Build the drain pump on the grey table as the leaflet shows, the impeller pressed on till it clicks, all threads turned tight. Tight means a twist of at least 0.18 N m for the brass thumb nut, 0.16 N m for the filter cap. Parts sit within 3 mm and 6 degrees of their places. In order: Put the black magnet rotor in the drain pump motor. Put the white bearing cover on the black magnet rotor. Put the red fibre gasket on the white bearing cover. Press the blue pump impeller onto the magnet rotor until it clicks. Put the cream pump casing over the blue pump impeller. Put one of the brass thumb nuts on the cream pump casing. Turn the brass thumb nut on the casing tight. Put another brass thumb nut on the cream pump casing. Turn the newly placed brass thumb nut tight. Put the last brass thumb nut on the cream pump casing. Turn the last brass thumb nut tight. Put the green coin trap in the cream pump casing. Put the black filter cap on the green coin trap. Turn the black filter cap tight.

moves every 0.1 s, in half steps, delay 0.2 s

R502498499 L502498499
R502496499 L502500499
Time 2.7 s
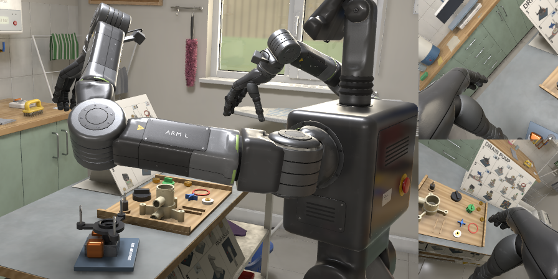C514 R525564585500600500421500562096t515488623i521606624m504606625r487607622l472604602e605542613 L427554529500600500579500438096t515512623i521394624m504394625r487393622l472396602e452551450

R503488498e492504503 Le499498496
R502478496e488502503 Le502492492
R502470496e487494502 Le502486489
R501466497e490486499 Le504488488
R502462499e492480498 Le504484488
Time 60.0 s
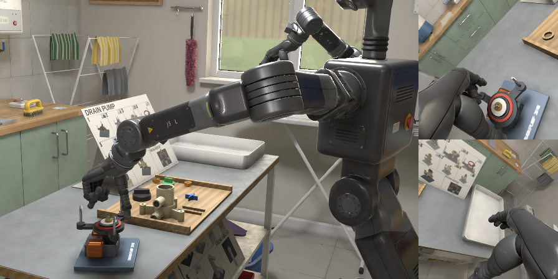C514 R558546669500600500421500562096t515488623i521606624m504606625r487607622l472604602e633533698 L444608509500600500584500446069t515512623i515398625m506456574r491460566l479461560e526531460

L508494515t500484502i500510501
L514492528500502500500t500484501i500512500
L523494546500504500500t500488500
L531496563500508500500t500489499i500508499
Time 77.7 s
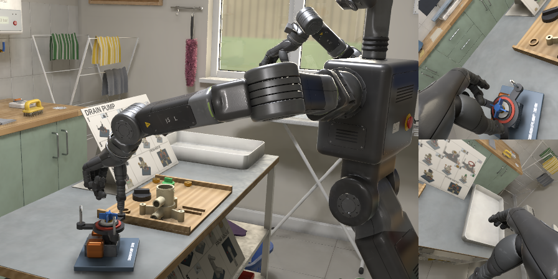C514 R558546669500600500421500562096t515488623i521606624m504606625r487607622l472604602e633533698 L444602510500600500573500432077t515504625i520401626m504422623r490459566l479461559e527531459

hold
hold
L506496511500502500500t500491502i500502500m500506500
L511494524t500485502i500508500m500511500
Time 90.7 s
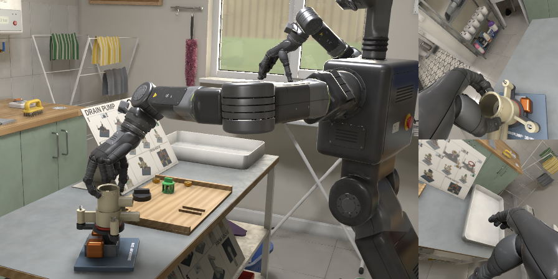C514 R558546669500600500421500562096t515488623i521606624m504606625r487607622l472604602e633533698 L443597509501600500580499560042t515484624i524426626m507426625r490457556l478458551e516539466

L502496502
hold
hold
hold
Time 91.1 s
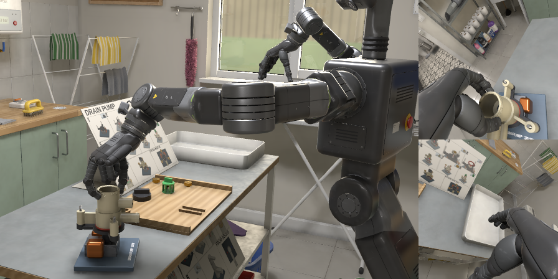C514 R558546669500600500421500562096t515488623i521606624m504606625r487607622l472604602e633533698 L443597510501600500580499560042t515484625i524427626m507426625r490457556l478458551e516539466

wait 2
L502498500t501488498i499506499m500506499
Lt500499500i500501500m500501500
Lt500501500i500499500m500499500
Lt500501500i500498500m500498500
L502498502t500501500i500498500m500498500
Lt500502500i500497500m500497500
Lt500507500i500491500m500493500r500501502l500501501
Lt500506500m500493500r500502506l501502505
Lt500503500r500501504l500502504
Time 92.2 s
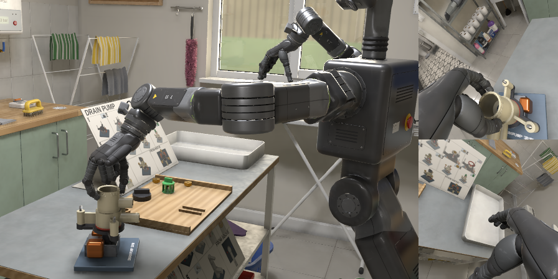C514 R558546669500600500421500562096t515488623i521606624m504606625r487607622l472604602e633533698 L443597510501600500580499560052t515488625i524421626m507421626r490458556l478458551e516539466

Lr500502504l501502504
Lt500499500r500501505l500501504
L502496502
L502492502l500500503
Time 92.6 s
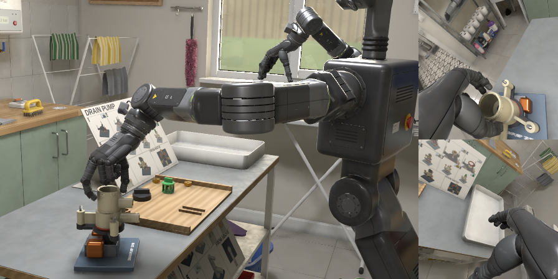C514 R558546669500600500421500562096t515488623i521606624m504606625r487607622l472604602e633533698 L443597510501600500580499560060t515491625i524415626m507416626r490460563l478461557e516539466

L502486502r500500502
L502480500
L502472500
L502468502
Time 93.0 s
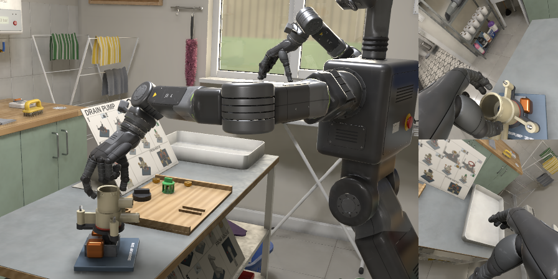C514 R558546669500600500421500562096t515488623i521606624m504606625r487607622l472604602e633533698 L443595510501600500580499560060t515491625i524415626m507416626r490460566l478461559e517539466

L504470503
L504476503
hold
hold
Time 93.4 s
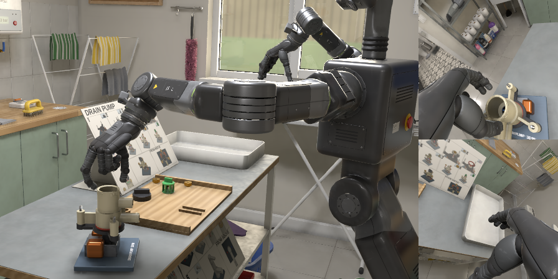C514 R558546669500600500421500562096t515488623i521606624m504606625r487607622l472604602e633533698 L444590510501600500580499560060t515491625i524415626m507416626r490460566l478461559e517538465

hold
hold
hold
L499498504
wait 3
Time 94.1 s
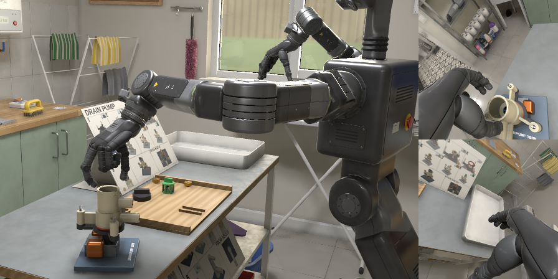C514 R558546669500600500421500562096t515488623i521606624m504606625r487607622l472604602e633533698 L443590510501600500580499560060t515491625i524415626m507416626r490460566l478461559e517539466

L503482505t500496500i500504500m500505500
L504472511t500490500i500510500m500511500
L513480532500504502500t500489500i500511500m500512500
L522500556500506500500t500489500i500512500m500507500
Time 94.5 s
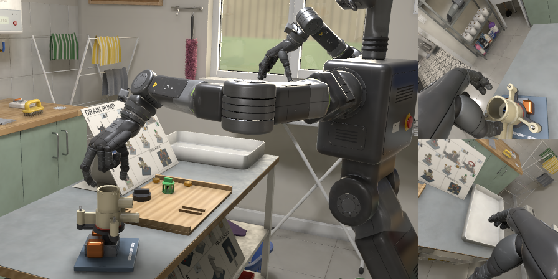C514 R558546669500600500421500562096t515488623i521606624m504606625r487607622l472604602e633533698 L443588510501600500580499560056t515489625i524418626m507419626r490460566l478461559e516539466

L528514581500510500500t500495500i500506500m500506500
L532522596500512500500t500497500i500504500
L535526604498516500500i499503499m500502499
L539528607498518500500t501492499i499505499m500504499r500499499l501500499
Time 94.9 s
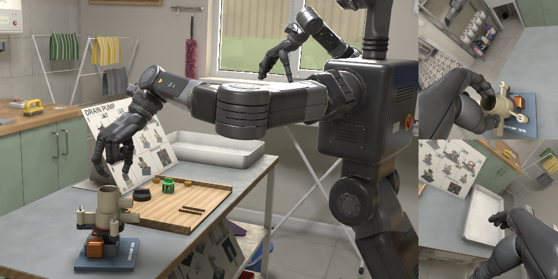C514 R558546669500600500421500562096t515488623i521606624m504606625r487607622l472604602e633533698 L448588522500600500583500555033t515478625i524430626m507430626r490460566l478461559e511544471

L539528607500518500500t500498500i500501500m500501500r500499500l501500500
L539530607500520500500t500499500i500499500m500499500
L539528607500522500500m500498500l500500501e464544565
L539528607500522500500
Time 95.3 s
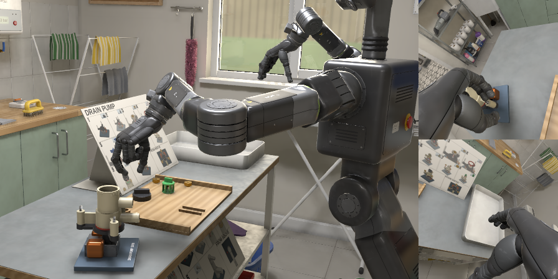C514 R558546669500600500421500562096t515488623i521606624m504606625r487607622l472604602e633533698 L455594543500600500589500545026t515474624i524433625m507433625r490459566l479461559e503555482

L539528607500522500500
L539528607500522500500
L537528605500524500500
L537528605502524500500
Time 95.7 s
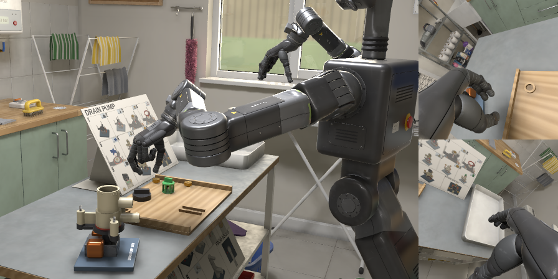C514 R558546669500600500421500562096t515488623i521606624m504606625r487607622l472604602e633533698 L463601568500600499596500529028t515475625i523432625m507431625r490459566l479461560e496564498

L539528605502524500500e488532581
L539528605500524500500e490526583
L539528605500522500500e493524586
L539528605502522500500e499524585
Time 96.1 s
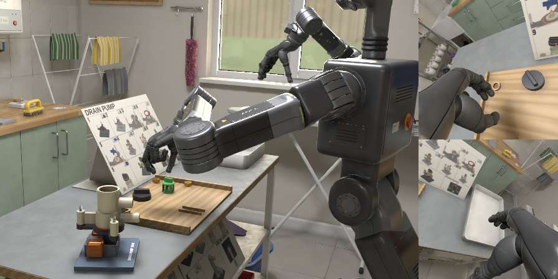C514 R558546669500600500421500562096t515488623i521606624m504606625r487607622l472604602e633533698 L469606587500600500599500514028t515475625i523432625m507431625r490459566l479461560e494571515

L539526603502520500500
L537526603500520500500
L536526596500518500500
L533522590502514500500
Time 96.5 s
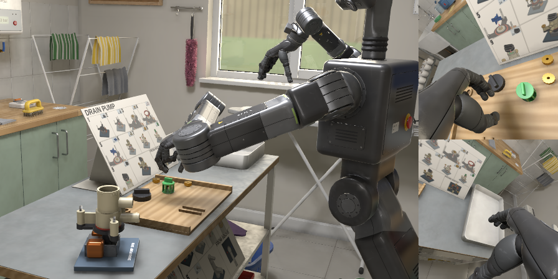C514 R558546670500600500421500562096t515488623i521606624m504606625r487607622l472604602e633533698 L477613608500600499600500499028t515475625i523432625m507431625r490459566l479461560e494576533

L529520577502512502500
L524518568502510500500e515502559
L520516556502508500500
L517512545502506500500
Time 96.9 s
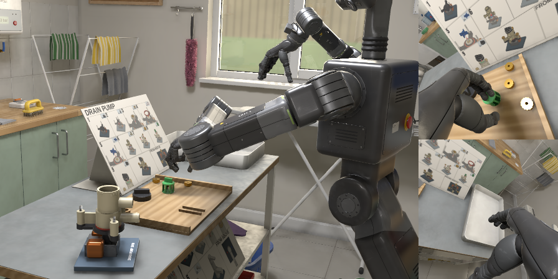C514 R558546670500600500421500562096t515488623i521606624m504606625r487607622l472604602e633533698 L483618626500600499599500489028t515475625i523432625m507431625r490459566l479461560e498578547

L512518528
L506518513
L502514502
hold
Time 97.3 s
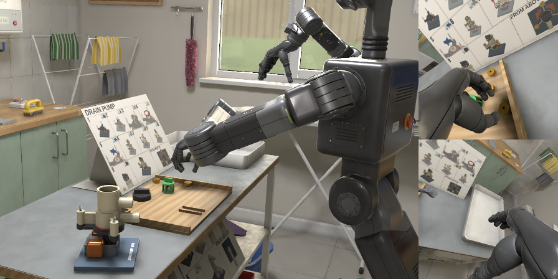C514 R558546670500600500421500562096t515488623i521606624m504606625r487607622l472604602e633533698 L486621635500600499599500486028t515475625i523432625m507431625r490459566l479461560e500579553

hold
hold
hold
hold
L501498494
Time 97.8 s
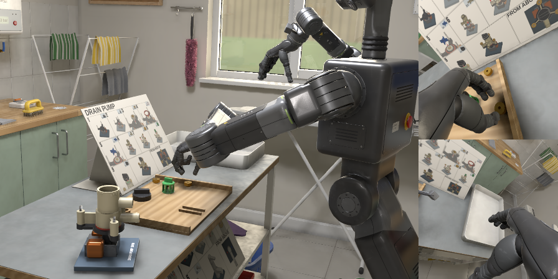C514 R558546670500600500421500562096t515488623i521606624m504606625r487607622l472604602e633533698 L486623635500600500599500486028t515475625i523432625m507431625r490459566l479461560e500580553

hold
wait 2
L500508498
L502518498
L502526498
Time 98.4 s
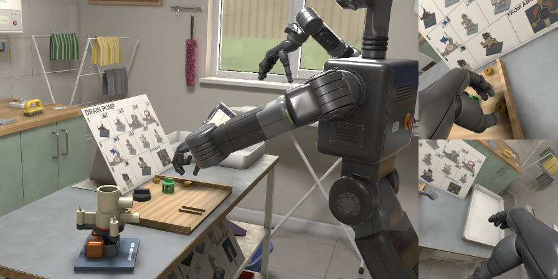C514 R558546670500600500421500562096t515488623i521606624m504606625r487607622l472604602e633533698 L486623635500600500599500486028t515475625i523432625m507431625r490459566l479461560e500580552

L502528498
L502528498
L502524498
L500516498
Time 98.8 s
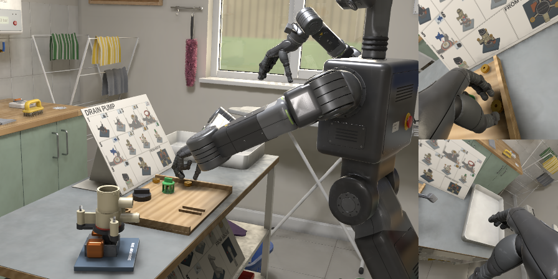C514 R558546670500600500421500562096t515488623i521606624m504606625r487607622l472604602e633533698 L486628635500600500599500486028t515475625i523432625m507431625r490459566l479461560e502582552

L500512498
L500506498
hold
hold
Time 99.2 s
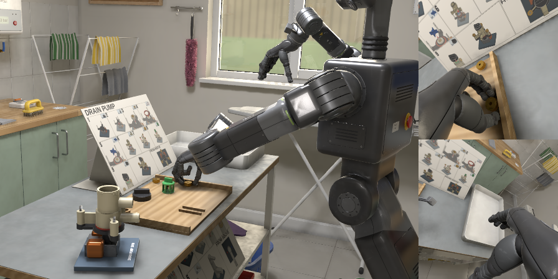C514 R558546670500600500421500562096t515488623i521606624m504606625r487607622l472604602e633533698 L486632635500600500599500486028t515475625i523432625m507431625r490459566l479461560e503584552

Lt500496500i500502500m500502500
Lt500494500i500504500m500504500
Lt500494500m500504500
Lt500495500i500504500m500504500
Lt500499499i501500500m499500500
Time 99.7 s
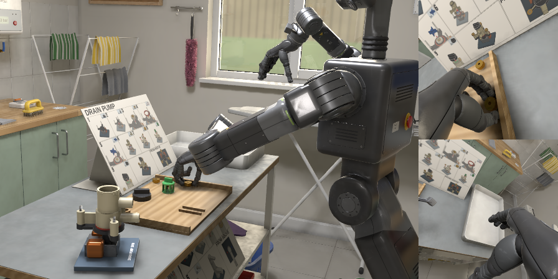C514 R558546670500600500421500562096t515488623i521606624m504606625r487607622l472604602e633533698 L486632635500600500599500486022t515471625i523434625m507434625r490459566l479461560e502584552

Lt500494498i500502499m500502499r500500499l500500499
Lt501490497i499504499m500504498r500500497l500500497
Lt501488497i499505499m500505498l501500497
Lr500500497
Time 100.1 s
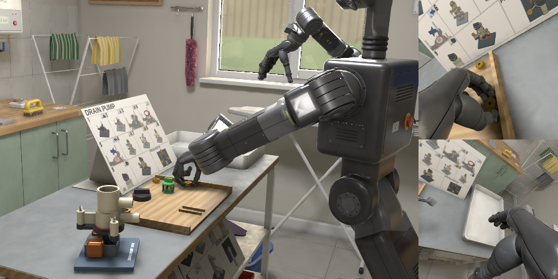C514 R558546670500600500421500562096t515488623i521606624m504606625r487607622l472604602e633533698 L486632635500600500599500486020t515470624i524435625m506434625r490459566l479461559e502584552

Lm499506498r500500497l501499497
Li499505498
Lr500500497l500500498
Lr500500497l500500498
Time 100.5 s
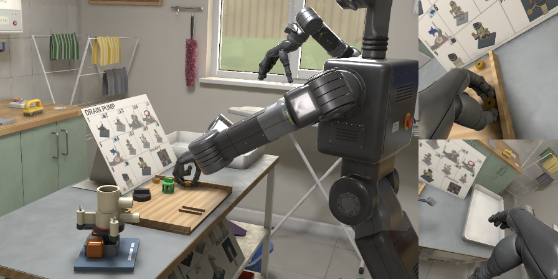C514 R558546670500600500421500562096t515488623i521606624m504606625r487607622l472604602e633533698 L486632635500600500599500486018t515468624i524435625m506435625r490459562l479460555e502584552

hold
Lr500499497l500499498
hold
L500490498
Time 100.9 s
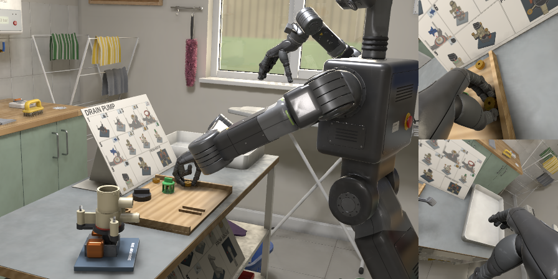C514 R558546670500600500421500562096t515488623i521606624m504606625r487607622l472604602e633533698 L486632635500600500599500486018t515468624i523436625m506435625r491459559l479460553e502584552

L500476498r499499499l500499499e490486500
L499458494
L496446483
L490442460500496500500
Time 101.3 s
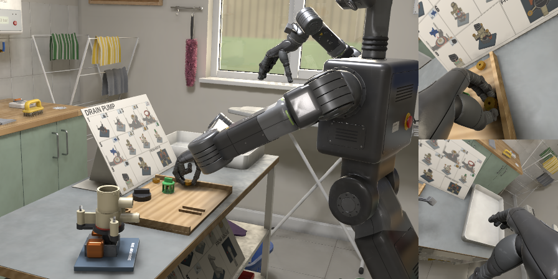C514 R558546670500600500421500562096t515488623i521606624m504606625r487607622l472604602e633533698 L486630635500600500599500486018t515468624i523436625m506435625r490458557l478459551e501582552

L482450431500492500500
L477460408500490500500
L473466395500488500500e477482412
L472468393500488500500
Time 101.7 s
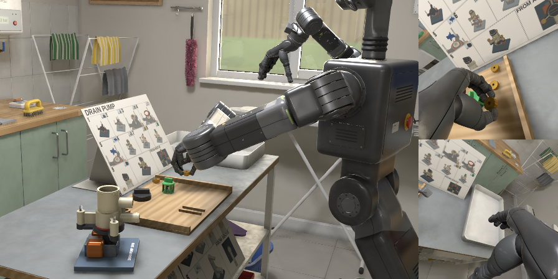C514 R558546670500600500421500562096t515488623i521606624m504606625r487607622l472604602e633533698 L484619626499600500599501489018t515468624i523436625m506435625r490458556l478459551e497579542

L472466393498486500500
L473468395498486498500
L473466395498484500500
L474466393500484500500
